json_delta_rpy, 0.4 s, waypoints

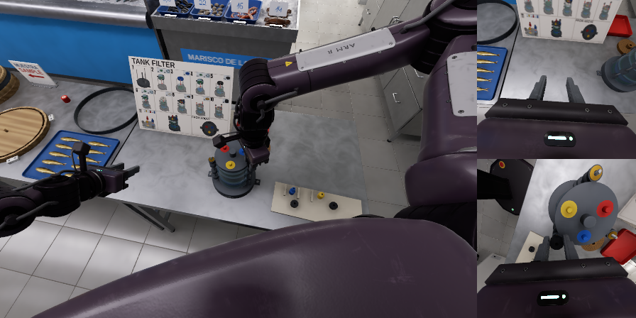R 402 -143 193, 0 0 -100, 100 9 0, 27. L 496 217 187, 63 -33 -70, -47 -88 0, 40. Base. Head -17 58. Camera 121 -19 714, 50 -15 -85, -29 -96 0

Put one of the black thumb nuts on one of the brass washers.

{"right": {"position": {"x": 3.2, "y": -0.8, "z": -1.6}, "rotation": {"roll": -0.1, "pitch": 0.0, "yaw": -55.2}, "grip": 0.15}, "left": {"position": {"x": 0.0, "y": 0.1, "z": -0.3}}, "base": {"forward": 0.0, "left": 0.2, "turn_left": 0.0}}
